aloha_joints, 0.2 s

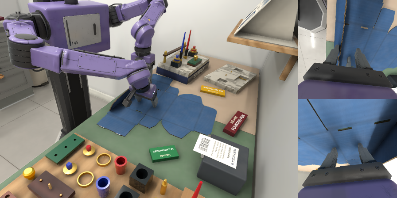R joints 91 24 80 71 -36 -78 -43, 572 -21 20, -11 49 -86, -97 -23 0, 65. L joints 116 20 66 96 -46 -87 17, 495 37 72, 8 2 -100, 97 22 8, 51. Torso joints 682. Base. Camera 951 -529 466, -49 67 -57, 77 63 8
[2.021, 0.357, 1.146, 1.673, -0.801, -1.521, 0.292, 0.54, 1.589, 0.427, 1.396, 1.235, -0.630, -1.367, -0.750, 0.69, 0.682, 0.000, 0.000, 0.000]

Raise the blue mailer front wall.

[2.127, 0.460, 1.148, 1.891, -0.773, -1.527, 0.388, 0.54, 1.575, 0.419, 1.390, 1.228, -0.642, -1.356, -0.760, 0.70, 0.681, 0.000, 0.000, 0.000]
